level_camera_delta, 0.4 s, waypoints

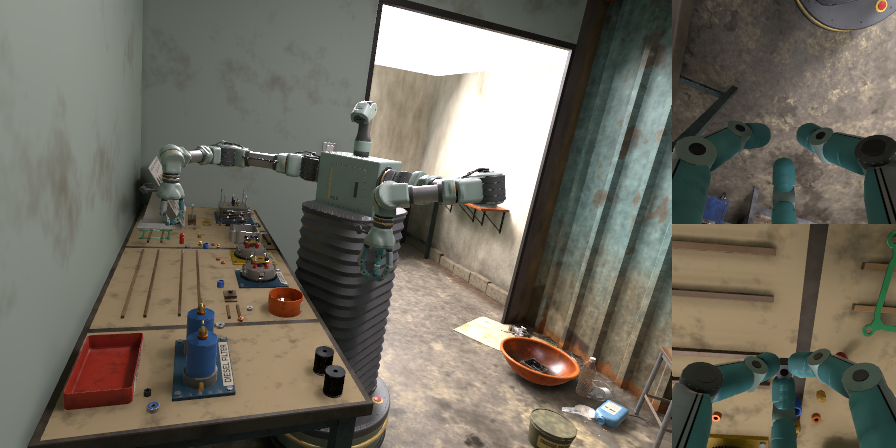R -570 436 1481, 0 100 0, 12 1 99, 8, tips 0 -12 146, 11 6 145, -10 5 146. L 170 423 1147, 0 100 0, 29 0 96, 24, tips 0 20 147, 17 -10 147, -17 -10 147. Base. Camera 550, 3 24 97, 99 -13 0

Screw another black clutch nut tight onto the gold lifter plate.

R591460457501443500492t500509495i488494493m512494493 L500500500500500500501t500500500i500500500m500500500 B500500500
